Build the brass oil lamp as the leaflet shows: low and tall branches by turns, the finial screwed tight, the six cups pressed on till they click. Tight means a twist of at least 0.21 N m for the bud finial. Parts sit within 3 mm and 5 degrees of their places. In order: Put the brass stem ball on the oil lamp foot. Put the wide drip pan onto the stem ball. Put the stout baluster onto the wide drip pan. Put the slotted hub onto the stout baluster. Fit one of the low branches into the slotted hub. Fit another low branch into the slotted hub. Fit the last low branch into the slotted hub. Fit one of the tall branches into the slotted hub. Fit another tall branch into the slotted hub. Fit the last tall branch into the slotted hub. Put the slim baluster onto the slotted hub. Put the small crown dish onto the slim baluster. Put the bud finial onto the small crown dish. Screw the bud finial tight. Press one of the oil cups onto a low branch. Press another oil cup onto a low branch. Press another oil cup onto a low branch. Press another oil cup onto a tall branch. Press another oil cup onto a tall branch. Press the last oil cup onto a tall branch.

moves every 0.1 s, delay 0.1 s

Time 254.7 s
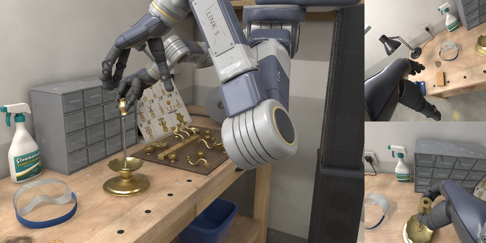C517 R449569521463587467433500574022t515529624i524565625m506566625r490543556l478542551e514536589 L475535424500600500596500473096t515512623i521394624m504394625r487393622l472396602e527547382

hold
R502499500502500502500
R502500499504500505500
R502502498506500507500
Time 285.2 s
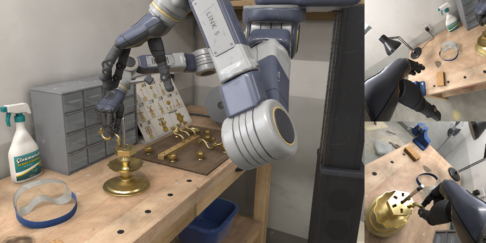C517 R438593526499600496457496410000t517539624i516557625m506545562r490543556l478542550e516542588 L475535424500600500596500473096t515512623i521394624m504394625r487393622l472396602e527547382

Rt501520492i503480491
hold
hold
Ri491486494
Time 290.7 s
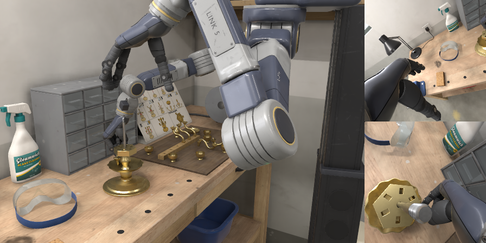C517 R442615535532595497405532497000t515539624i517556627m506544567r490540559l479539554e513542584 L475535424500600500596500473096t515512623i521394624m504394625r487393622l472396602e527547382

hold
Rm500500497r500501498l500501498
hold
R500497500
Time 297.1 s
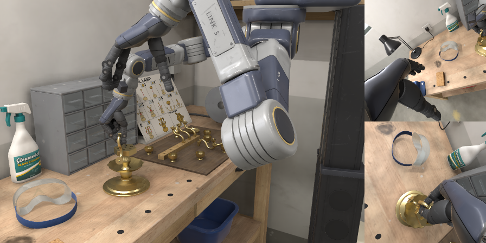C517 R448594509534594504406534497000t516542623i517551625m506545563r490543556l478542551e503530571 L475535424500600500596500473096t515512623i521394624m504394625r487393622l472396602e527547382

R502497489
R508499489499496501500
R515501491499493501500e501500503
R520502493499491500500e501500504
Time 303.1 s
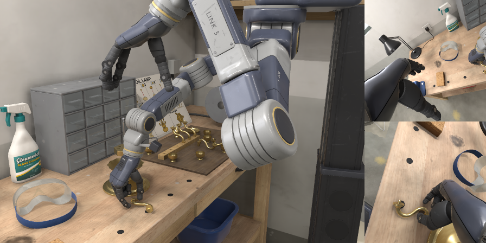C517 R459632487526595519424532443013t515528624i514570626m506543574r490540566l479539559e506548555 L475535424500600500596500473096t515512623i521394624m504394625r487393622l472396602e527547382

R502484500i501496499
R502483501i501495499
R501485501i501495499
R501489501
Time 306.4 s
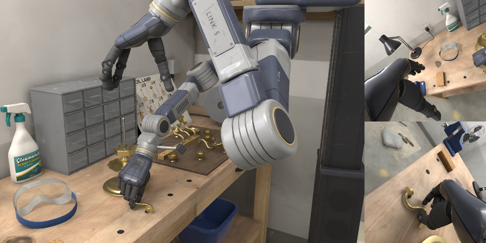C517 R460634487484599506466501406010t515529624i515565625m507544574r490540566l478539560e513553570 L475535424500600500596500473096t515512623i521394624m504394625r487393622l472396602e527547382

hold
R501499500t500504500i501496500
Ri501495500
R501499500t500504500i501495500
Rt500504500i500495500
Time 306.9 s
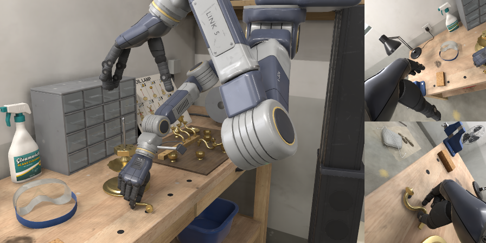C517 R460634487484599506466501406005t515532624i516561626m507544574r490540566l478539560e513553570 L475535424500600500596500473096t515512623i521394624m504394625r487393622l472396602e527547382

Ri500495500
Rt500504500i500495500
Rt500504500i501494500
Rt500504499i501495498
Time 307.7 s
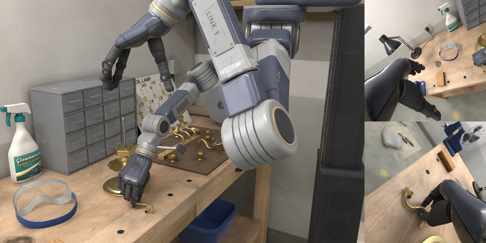C517 R460634487484599506466500406000t515538624i524553625m507544572r490540564l479539558e513553570 L475535424500600500596500473096t515512623i521394624m504394625r487393622l472396602e527547382

Rt502512495i494491495m500500497r500500497
Rt503505498i495495497m500500497r500500497l500500498
Rt507500501i500498499m500500497r500500497l500500498
Rt508498502i500500501m500500497l500500498
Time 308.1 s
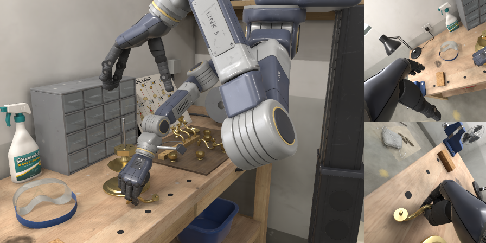C517 R460634487484599506466501406000t508546620i518546622m507544568r490540561l479540555e513553570 L475535424500600500596500473096t515512623i521394624m504394625r487393622l472396602e527547382

Rm500500497r500501497l500501498
Rt507500501i500499500m500500497l500501498
Rt507502500i500498499m500500497
Ri500497499m500501498r500501498l500501498
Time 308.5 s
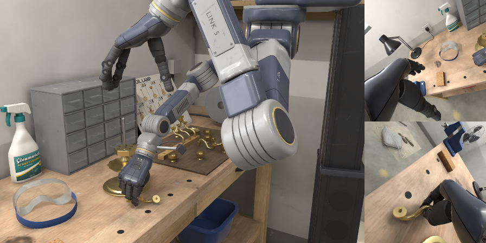C517 R460634487484599506466501406000t508544621i518547623m507544565r490541558l479540552e513553570 L475535424500600500596500473096t515512623i521394624m504394625r487393622l472396602e527547382

Rt507503500
Rr500501499l500501499
Rr499502499
Ri501496498
Rt508504499i501495498
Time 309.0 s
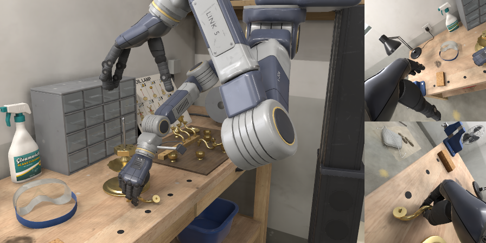C517 R460634487484599506466501406000t508544621i517547623m507545563r490542556l478542551e513553570 L475535424500600500596500473096t515512623i521394624m504394625r487393622l472396602e527547382

hold
Rt508505499
Ri501494498
Rt508506499i501494497
hold
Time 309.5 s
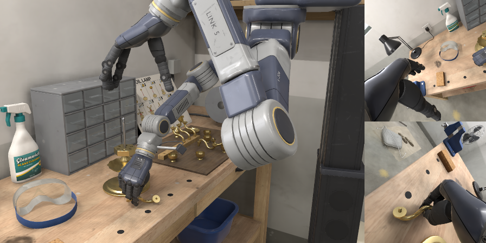C517 R460634487484599506466501406000t509544621i518546623m507545563r490543556l478542551e513553570 L475535424500600500596500473096t515512623i521394624m504394625r487393622l472396602e527547382

Rt508507498i501493497
hold
hold
R502499499500495500500t507507498i500492496
R504499497500490500500t507508498i500491496
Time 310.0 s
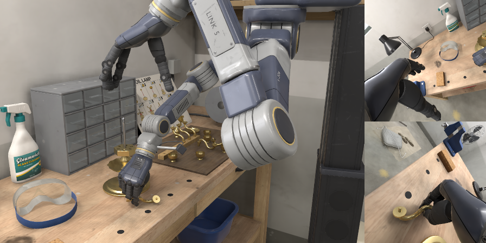C517 R460634487484599506467501406000t509545621i519546623m507545563r490543556l478542551e513553570 L475535424500600500596500473096t515512623i521394624m504394625r487393622l472396602e527547382

R505499496500486501500e498499495
R506499496500483501500t509509497
R507499496500482500500t509507498i501494497
R508499495500482500500
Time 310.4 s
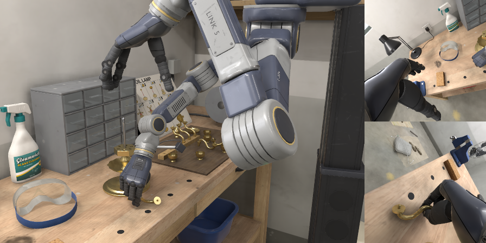C517 R462634485483598503489501401000t508545621i518545623m507545563r490543556l478542551e513554567 L475535424500600500596500473096t515512623i521394624m504394625r487393622l472396602e527547382

R507499496499482500500
R507499497499483500500
R507499498500487500500i501494498
R505499499500491500500
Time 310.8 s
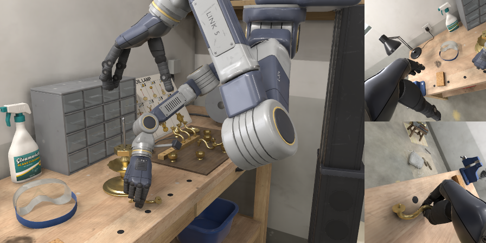C517 R465634483483599498515500401000t508545621i518545623m507545563r490543556l478542551e513556564 L475535424500600500596500473096t515512623i521394624m504394625r487393622l472396602e527547382

R503499500500495500500
R502499501500498500500i501493497
Rt509508498
Ri502492497
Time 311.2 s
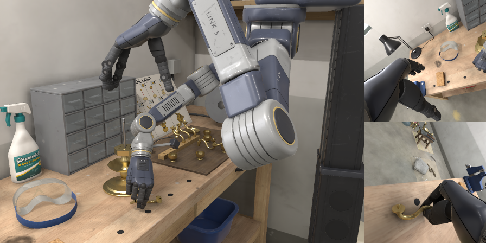C517 R465634482483599497521500402000t508545621i518545624m507545563r490543556l478542551e513556563 L475535424500600500596500473096t515512623i521394624m504394625r487393622l472396602e527547382

Rt507507498i501494497
Rt502502499i500498499
Rt499499500i498501500
Rt500498500i499503500
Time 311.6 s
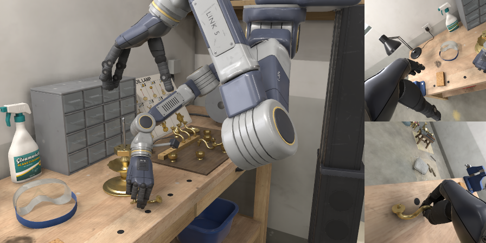C517 R465634482483599497521500402000t507544621i518545623m507545563r490543556l478542551e513556563 L475535424500600500596500473096t515512623i521394624m504394625r487393622l472396602e527547382

Rt501496500i499504500
Rt501495500i499505500
Rt505488502i498516501m500500502r500498504l500498504
Rt507489503i498518502m500499507r500499504l500499503
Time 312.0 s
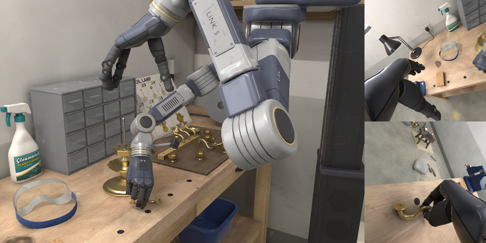C517 R465634482483599497521500402000t507540621i517550623m507545563r490543556l478542551e513556563 L475535424500600500596500473096t515512623i521394624m504394625r487393622l472396602e527547382

Rt506491502i498516501m500499505r500498507l501498506
Rt504496501i499508501m500499507l501500503
Rt503497501i500501501m500500505r500500504l500500503
Rm500500505r500500502l500500502
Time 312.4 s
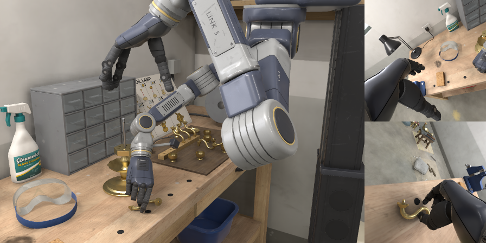C517 R465634482483599497521500402010t513530624i515567625m507544570r490541563l478540556e513556563 L475535424500600500596500473096t515512623i521394624m504394625r487393622l472396602e527547382

R501499500i500497500r500500502
hold
Rr500500502l501500501
R501498501
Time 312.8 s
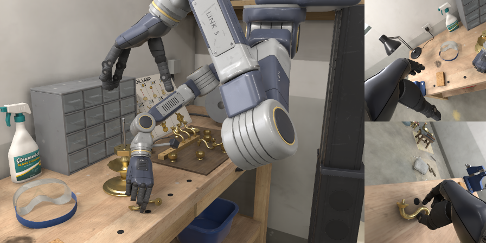C517 R465634482483599497521500402011t515528624i515565625m507544574r490541565l478540558e513556563 L475535424500600500596500473096t515512623i521394624m504394625r487393622l472396602e527547382

hold
R502497501l500499501
R502495501
R501492501e496494503
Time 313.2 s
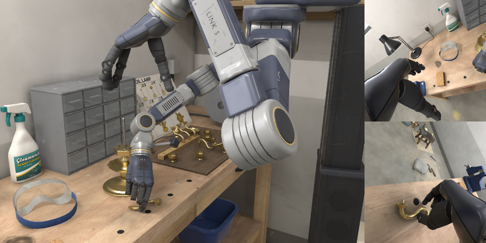C517 R465632482483599497521500402011t515528624i515565625m507544574r490541566l478539560e513555564 L475535424500600500596500473096t515512623i521394624m504394625r487393622l472396602e527547382

R501488500
R501485500
R502483501
R502485501
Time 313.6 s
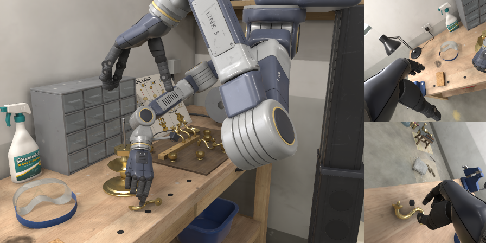C517 R465627482483599497521500402011t515528624i515565625m507544574r490541566l478539560e511552566 L475535424500600500596500473096t515512623i521394624m504394625r487393622l472396602e527547382

R501489501
R501494500
hold
hold
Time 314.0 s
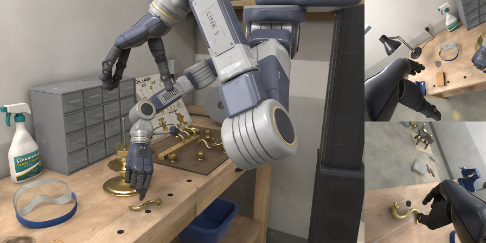C517 R465624482483599497521500402011t515528624i515565625m507544574r490541566l478539560e511551567 L475535424500600500596500473096t515512623i521394624m504394625r487393622l472396602e527547382

hold
R501497501500505499500
R501494501500511497500
R501493500500518496500e497491507
R501493500500522495500
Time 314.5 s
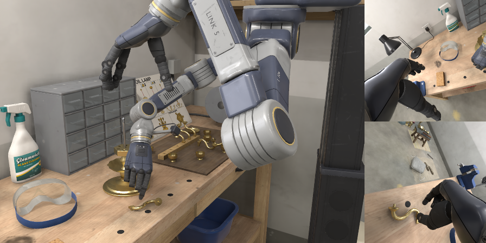C517 R465622482486599499510500400011t515528624i515565625m507544574r490541566l478539560e510549569 L475535424500600500596500473096t515512623i521394624m504394625r487393622l472396602e527547382

R500492500500525494500
R500493501499526493500
R500493501498526493500e497489506
R501493501497527494500e497489506
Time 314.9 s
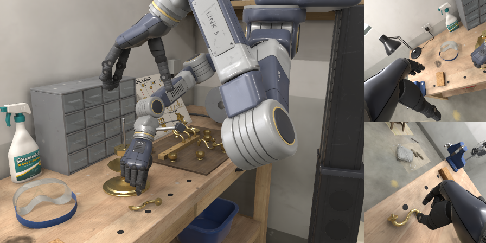C517 R465620482496600502472500404011t515528624i515565625m507544574r490541566l478539560e509544572 L475535424500600500596500473096t515512623i521394624m504394625r487393622l472396602e527547382

R500493501496527495500e499493505
R501494501496526494500
R501494501496526494500
R501494502495527495500
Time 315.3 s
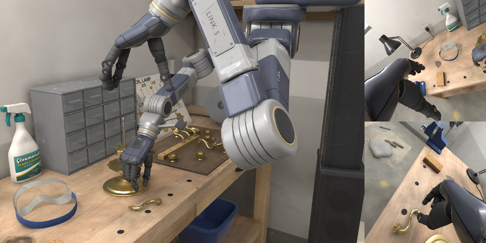C517 R465617482504600496437500422011t515528624i515565625m507544574r490541566l478539560e509544574 L475535424500600500596500473096t515512623i521394624m504394625r487393622l472396602e527547382

R502496502495527496500
R502499502494527497500
R502502502494527497500e514524497
R502504502494526498500
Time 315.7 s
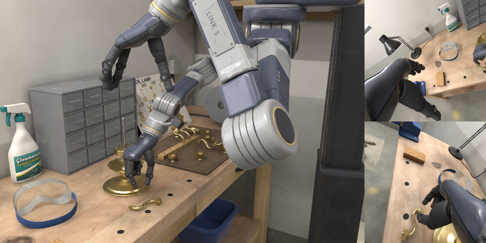C517 R465616483507599485411499453011t515528624i515565625m507544574r490541566l478539560e516554575 L475535424500600500596500473096t515512623i521394624m504394625r487393622l472396602e527547382

R502505502494526499500
R502506502493527499500
R503506502493526500500e516522488
R504506502494526500500e514519487
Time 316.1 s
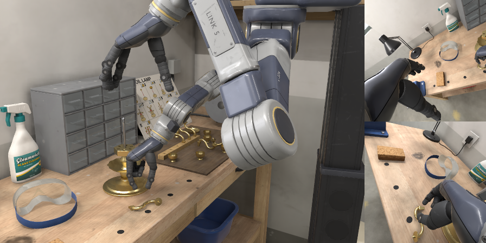C517 R466618483501596474400499492011t515528624i515565625m507544574r490541566l478539560e524565571 L475535424500600500596500473096t515512623i521394624m504394625r487393622l472396602e527547382

R503506502494526501500e514518484
R503507502494526502500e514517482
R504506502494526502500e511514481
R504507501495524503500e508511481
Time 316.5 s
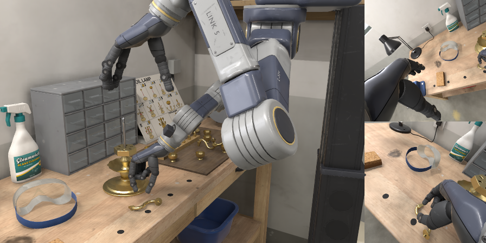C517 R466621483488593467405499531011t515528624i515565625m507544574r490541566l478539560e530573564 L475535424500600500596500473096t515512623i521394624m504394625r487393622l472396602e527547382

R503507501496518503500
R502506501497512502500
R501503501499506501500
R501501501500502500500
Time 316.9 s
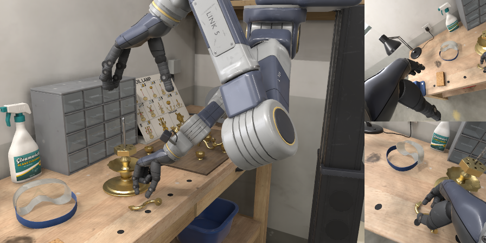C517 R466624483476591466415498553011t515528624i515565625m507544574r490541566l478539560e532575559 L475535424500600500596500473096t515512623i521394624m504394625r487393622l472396602e527547382

hold
hold
R501506500
R501513499
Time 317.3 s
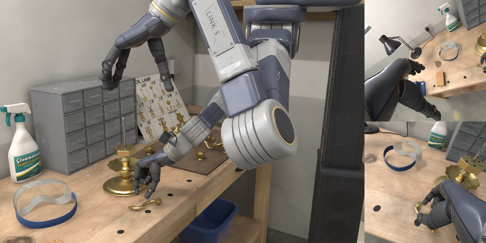C517 R466625483476591466416498554011t515528624i515565625m507544574r490541566l478539560e532575559 L475535424500600500596500473096t515512623i521394624m504394625r487393622l472396602e527547382

R501516499
R501517500499500500500
R502515501
R501510501
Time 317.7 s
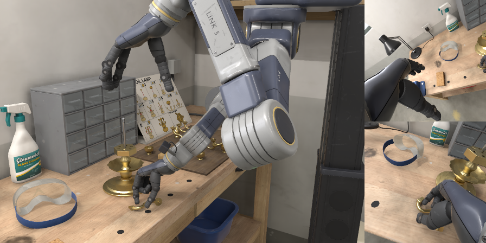C517 R466633483477591466416499554011t515528624i515565625m507544574r490541566l478539560e533576557 L475535424500600500596500473096t515512623i521394624m504394625r487393622l472396602e527547382

R501505501
Re497498500
hold
hold
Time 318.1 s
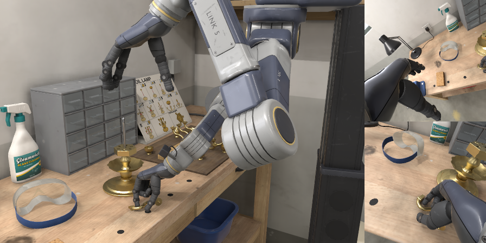C517 R466634483477591465416499554011t515529624i515565625m507544574r490541566l478539560e533576557 L475535424500600500596500473096t515512623i521394624m504394625r487393622l472396602e527547382

hold
hold
hold
R500500500t499500500
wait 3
R501499501t500505500i500495500
R502499502
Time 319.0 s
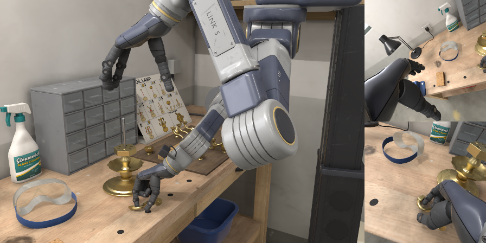C517 R466634483477591465416499554011t515529624i515565625m507544574r490541566l478539560e532576557 L475535424500600500596500473096t515512623i521394624m504394625r487393622l472396602e527547382

Rt500505500i500495500
Rt500505500i501495500
Rt500504500i501495500
Rt500505500i501495500
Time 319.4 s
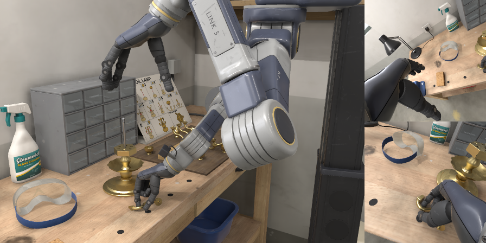C517 R466634483477591465416499554001t515535625i516559626m507544574r490541566l478539560e533576557 L475535424500600500596500473096t515512623i521394624m504394625r487393622l472396602e527547382

Rt500501499i500498499
Rt501506498i501494498m500500499r500500499l501501499
Rt501510496i502490496m500500497r500500497l501500497
Rt501512496i502488496
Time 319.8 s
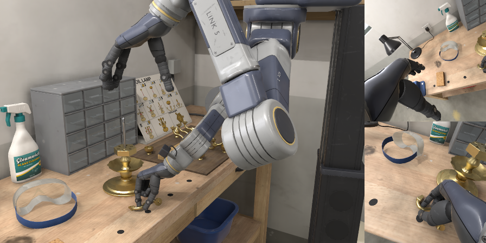C517 R466634483477591465416499554000t515536624i516557626m507544574r490541566l479539559e533576557 L475535424500600500596500473096t515512623i521394624m504394625r487393622l472396602e527547382

Rm500500497r500500497l501500497
Rm500500497r500500497l501501497
Rm500500497
Rm500500497r500500497l500500498
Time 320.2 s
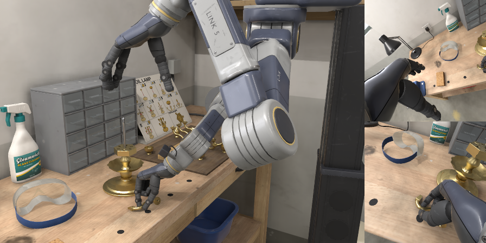C517 R466634483477591465416499554000t515537624i516556625m507544570r490541562l479540555e533576557 L475535424500600500596500473096t515512623i521394624m504394625r487393622l472396602e527547382

Rm500500497r500501497l500500498
hold
Rm500500497r500501497l500501498
R501498501t502512496i502488495m500500497
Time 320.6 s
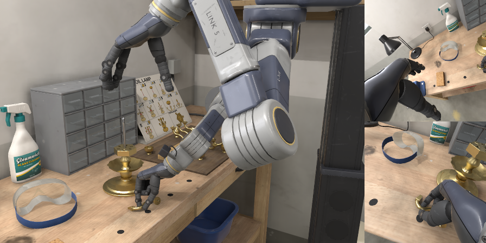C517 R466634483477591465416499554000t515537624i516556625m507544566r490541558l479540553e533576557 L475535424500600500596500473096t515512623i521394624m504394625r487393622l472396602e527547382

R501492501t502513496i502487495r500501498
R501485502498500499500m500501498l500501499
R503477506492501496500r500501499
R505471512486502493500t502514495l500501499e513503522
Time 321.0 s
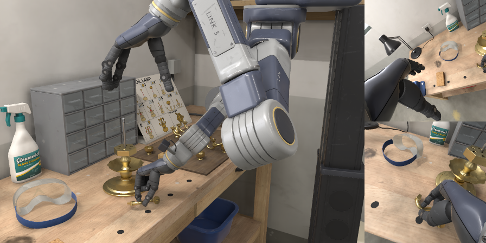C517 R466628484479590461416504554000t515537624i516556625m507545563r490542557l478541551e534576560 L475535424500600500596500473096t515512623i521394624m504394625r487393622l472396602e527547382

R507468519481503490500e519504526
R509470524478503487500
R510478529477503486500
R510486533477503486500
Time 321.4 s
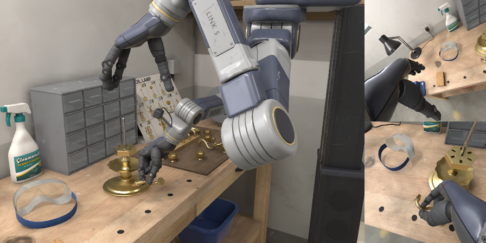C517 R470616493492576436423536552000t514537624i516556625m507545563r490543556l478542551e546579571 L475535424500600500596500473096t515512623i521394624m504394625r487393622l472396602e527547382

R509492535478503485500e531504516
R508496536478503484500e524501514
R507498537478503484500e520500511
R506500538479503484500t504513496e515499509
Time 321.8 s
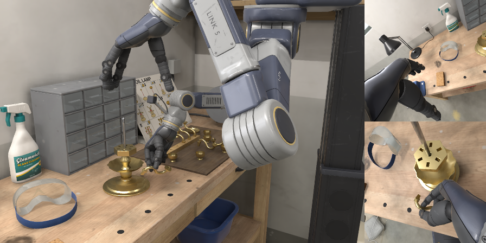C517 R473612508503551414438568538000t514538624i516556625m507545563r490543556l478542551e559581577 L475535424500600500596500473096t515512623i521394624m504394625r487393622l472396602e527547382

R507500539479503484500e510498509
R508500540480503484500
R507500537483502486500
R506500530486502489500
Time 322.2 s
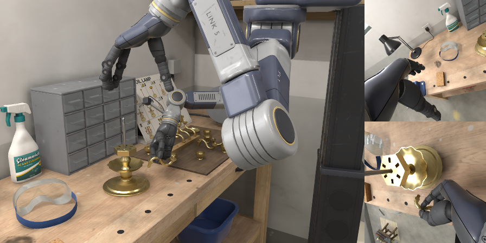C517 R476612524508523403457589518000t514538624i516556625m507545563r490543556l478542551e562580580 L475535424500600500596500473096t515512623i521394624m504394625r487393622l472396602e527547382

R505503520492501493500
R503505510497500496500
R502504503
hold
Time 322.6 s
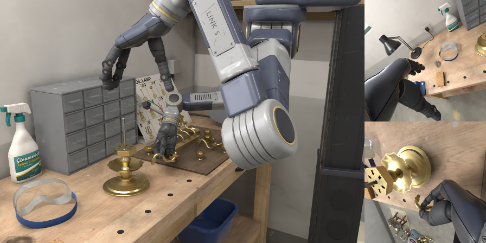C517 R477613530508515401464593511000t514538624i516556625m507545563r490543556l478542551e562579581 L475535424500600500596500473096t515512623i521394624m504394625r487393622l472396602e527547382

hold
hold
Rt505513496
R501498500
R499493500
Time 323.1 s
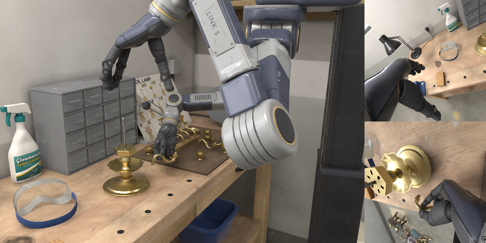C517 R477613530508515401464593512000t515538624i516556625m507545563r490543556l478542551e562579581 L475535424500600500596500473096t515512623i521394624m504394625r487393622l472396602e527547382

R495486500501499499500
R488475500504498495500
R481465500507497491500e458473525
R472459498507496490500e447465523
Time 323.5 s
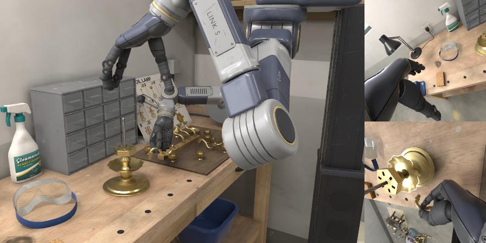C517 R471603529512520403471594516000t515538624i516556625m507545563r490543556l478542551e551573588 L475534424500600500596500473096t515512623i521394624m504394625r487393622l472396602e527547382

R468460496505497491500e444463513
R472473495502498495500
R480488496
R491500498500500500500
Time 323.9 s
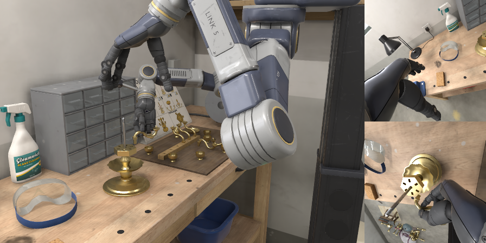C517 R459592527517524404479596520000t515538624i516556625m507545563r490543556l478542551e533561590 L475535424500600500596500473096t515512623i521394624m504394625r487393622l472396602e527547382

R499506501
hold
hold
hold
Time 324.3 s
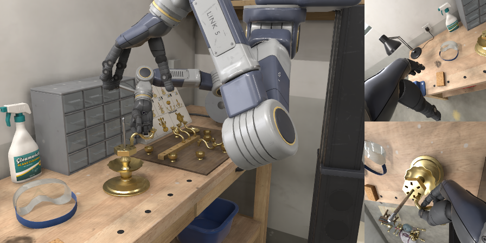C517 R458593527517524404478596520000t515538624i516556625m507545563r490543556l478542551e533561589 L475534424500600500596500473096t515512623i521394624m504394625r487393622l472396602e527547382

hold
R501501500499499502500
R502503500499498504500
hold
